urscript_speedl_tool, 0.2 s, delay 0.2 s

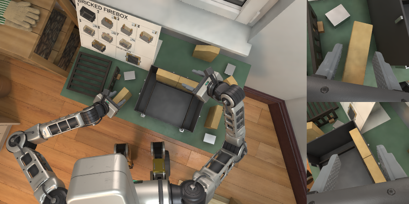R 141 861 178, -55 72 42, 60 -1 80, 60. L -177 1028 123, 40 80 44, 74 0 -67, 50. Base. Camera 1184, -1 100 10, 100 1 0

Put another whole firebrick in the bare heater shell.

speedl(in_tool([0.000, 0.000, 0.000, 0.00, 0.00, 0.00]), a=5) # right
rq_move(117) # right
speedl(in_tool([-0.003, -0.001, 0.001, 0.00, 0.00, 0.00]), a=5) # left
rq_move(254) # left
set_base([0.000, 0.000, 0.00])
